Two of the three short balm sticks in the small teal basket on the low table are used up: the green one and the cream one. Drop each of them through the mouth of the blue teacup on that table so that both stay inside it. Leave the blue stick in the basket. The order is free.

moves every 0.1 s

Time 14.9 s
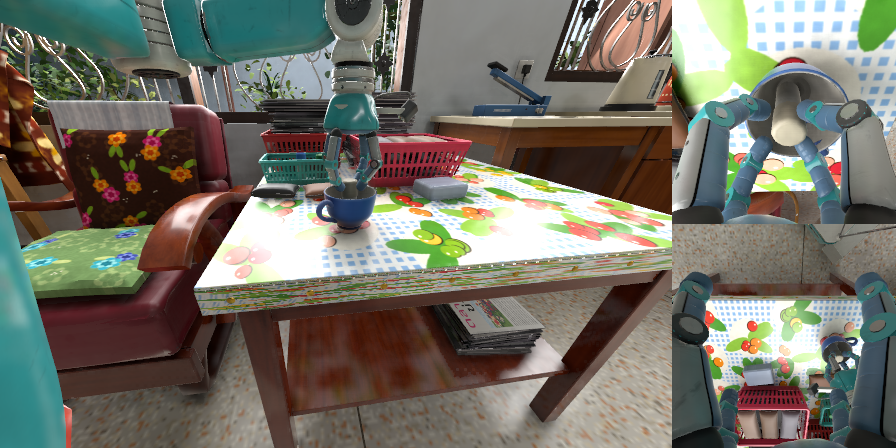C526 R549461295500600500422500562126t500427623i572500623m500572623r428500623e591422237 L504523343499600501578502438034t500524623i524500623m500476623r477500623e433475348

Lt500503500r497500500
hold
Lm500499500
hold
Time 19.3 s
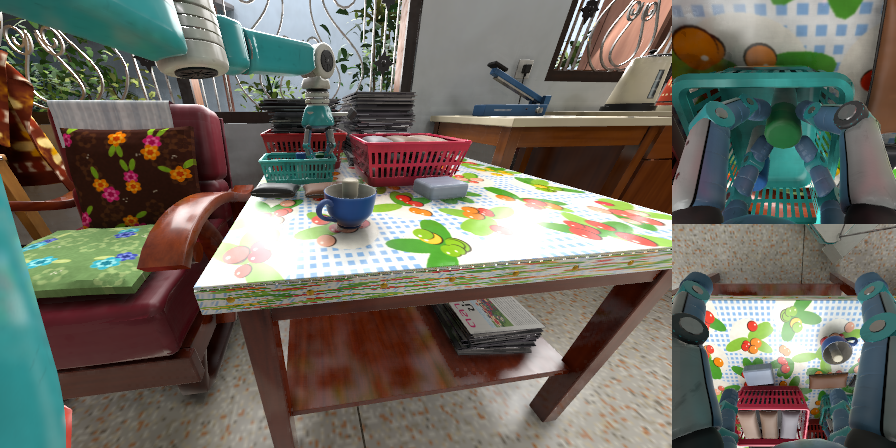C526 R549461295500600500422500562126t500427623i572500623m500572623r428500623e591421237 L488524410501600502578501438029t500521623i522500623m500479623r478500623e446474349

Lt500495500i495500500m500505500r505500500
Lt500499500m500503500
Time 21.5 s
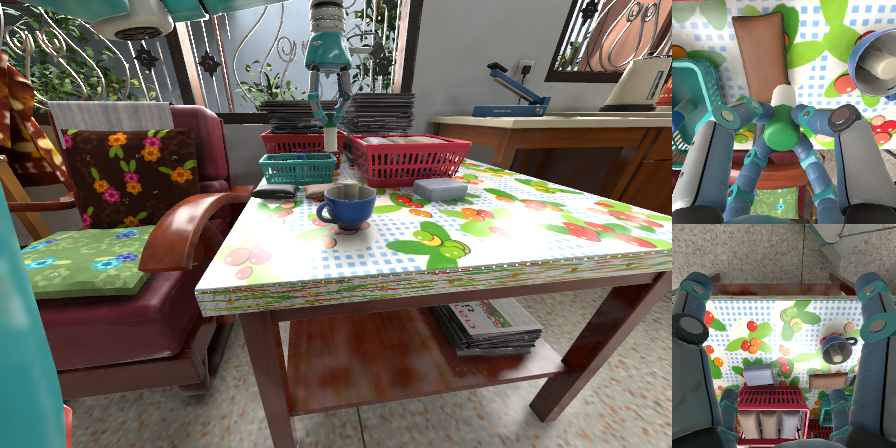C526 R549462295500600500422500562126t500427623i572500623m500572623r428500623e591422237 L496499369501600503578501438022t500517623i519500623m500482623r484500622e428463347

L512499446
L511500447
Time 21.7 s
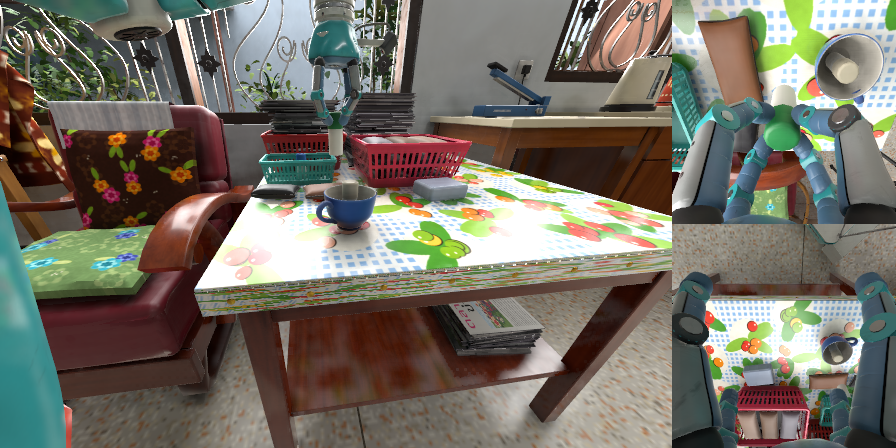C526 R549462295500600500422500562126t500427623i572500623m500572623r428500623e591422237 L499500357501600503578501438021t500517623i519500623m500482623r484500622e428463347

L511502450499500500500
L509504457t500490495i486500493m501515493r512500494
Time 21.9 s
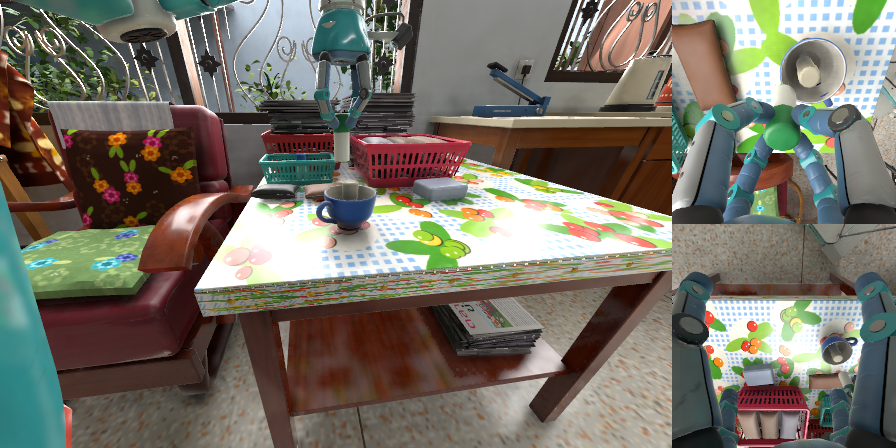C526 R549462295500600500422500562126t500427623i572500623m500572623r428500623e591422237 L501500346501600503578501438021t500517623i519500623m500482623r484500622e430464348

L507505465t500491496i487500494m501513494r511500495
L504505476499500500500i488500495m501512494r510500495
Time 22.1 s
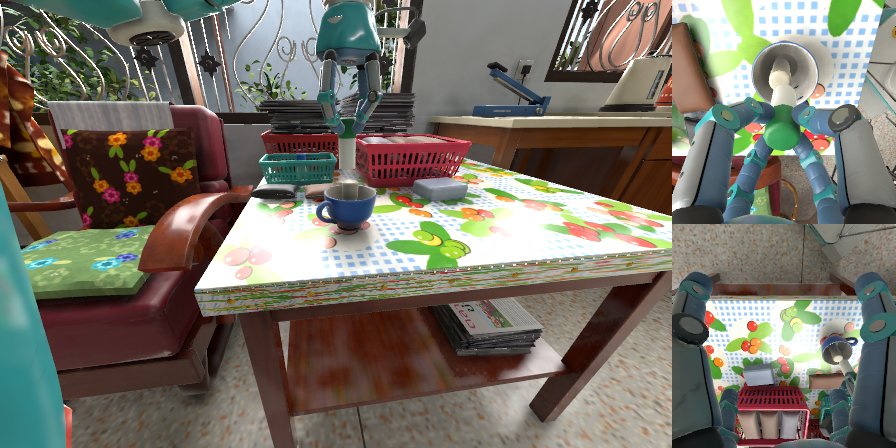C526 R549462295500600500422500562126t500427623i572500623m500572623r428500623e591422237 L503502338501600502578501438022t500517623i519500623m500482623r484500622e432465348

L503503485m501512494
L502501492m501513494
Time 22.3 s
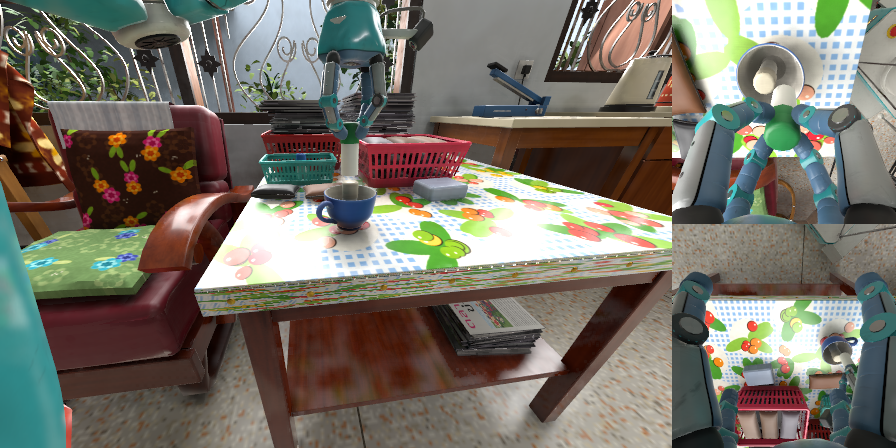C526 R549462295500600500422500562126t500427623i572500623m500572623r428500623e591422237 L503503335501600502578501438022t500517623i519500623m500482623r483500623e434465348

Lm501513494
Lm501513494
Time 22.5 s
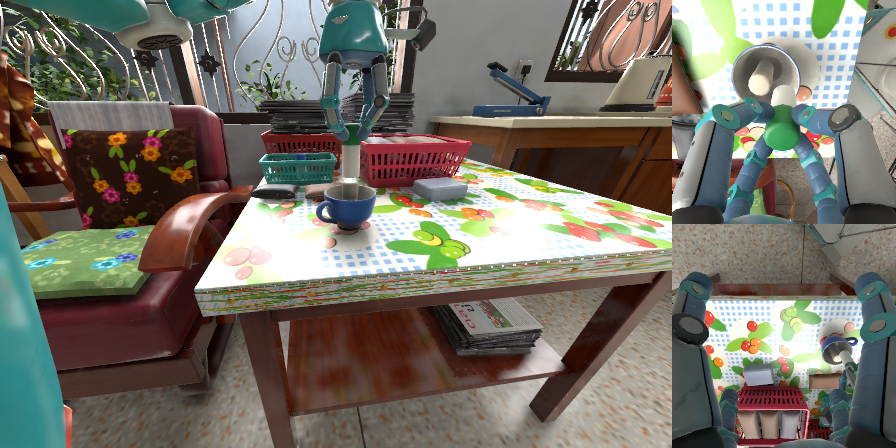C526 R549462295500600500422500562126t500427623i572500623m500572623r428500623e591422237 L504503334501600502578501438022t500517623i519500623m500482623r483500622e434466348

Lm501513494
L500500500m501513494
L502506499m501513494
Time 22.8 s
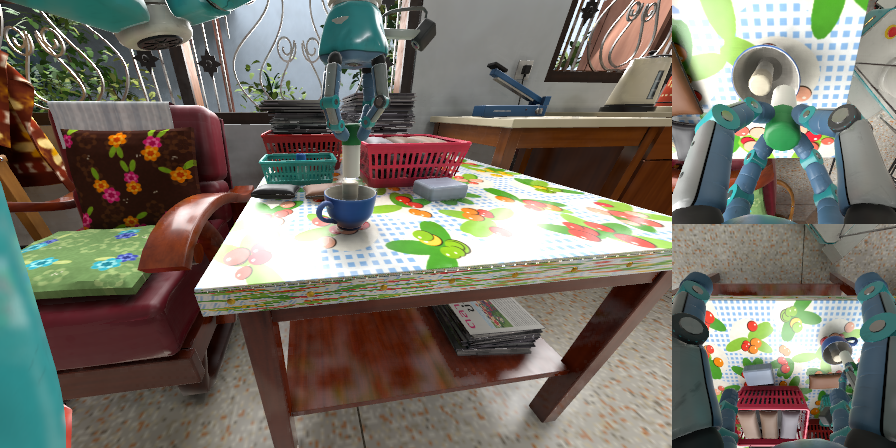C526 R549462295500600500422500562126t500427623i572500623m500572623r428500623e591422237 L504504334501600502578500438022t500517623i519500623m500482623r483500622e434466348

L505514498501500501500m502513494
L505520502497500505500m502513494
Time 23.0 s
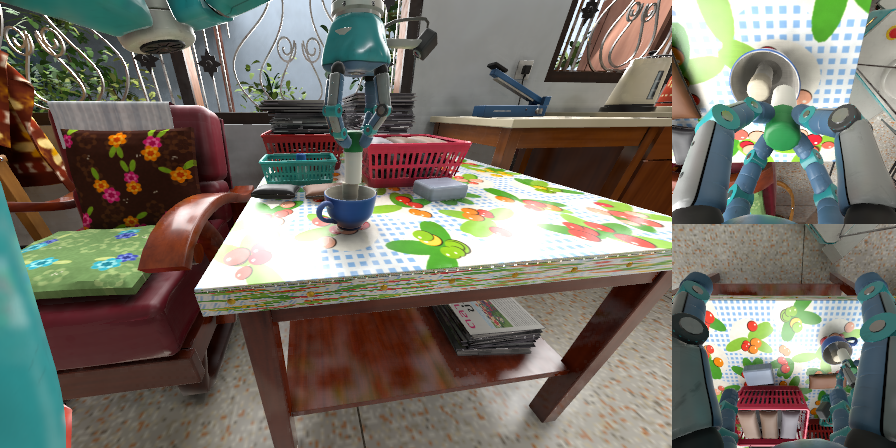C526 R549462295500600500422500562126t500427623i572500623m500572623r428500623e591422237 L505507334500600502578501438022t500517623i519500623m500482623r483500622e436467349

L503522506492500509500m502513494
L503519507490500509500m502513494e514504501
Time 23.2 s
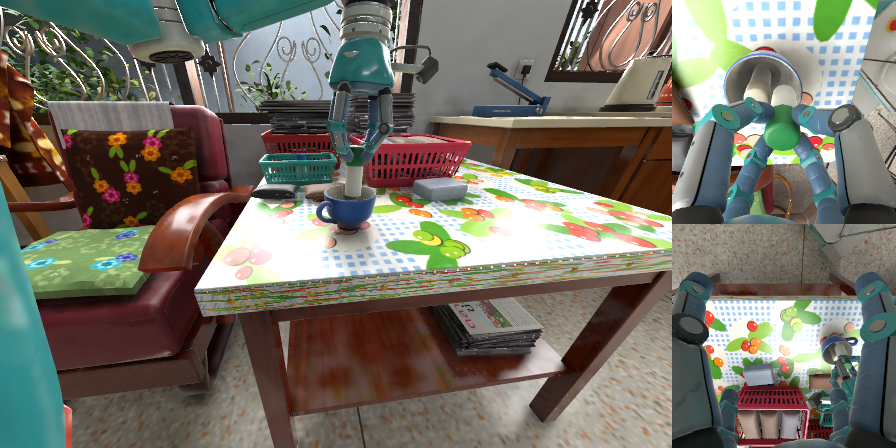C526 R549462295500600500422500562126t500427623i572500623m500572623r428500623e591422237 L505512335493600496578503438022t500517623i519500623m500482623r483500622e439470349

L503515506492500507500m502513494e512497501
L502510505495500505500m502513494e508499501
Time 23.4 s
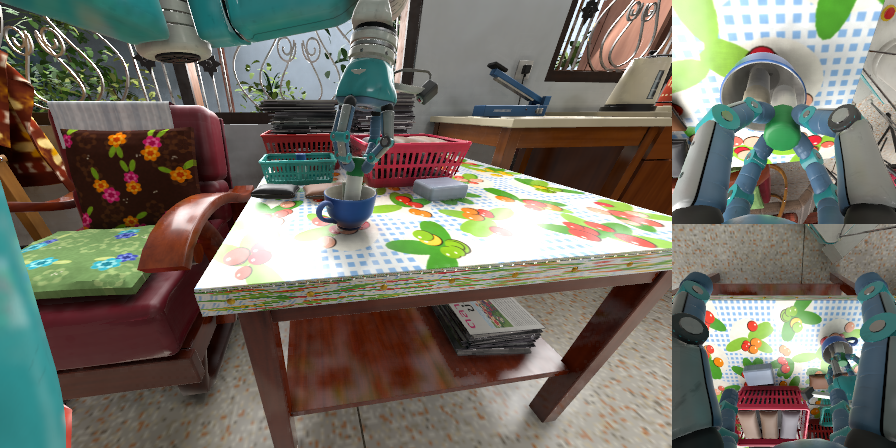C526 R549461295500600500422500562126t500427623i572500623m500572623r428500623e591422237 L506515336487599489578503438022t500517623i519500623m500482623r483500622e441469349

L501507504496500504500m502513494
L500502502m502513494
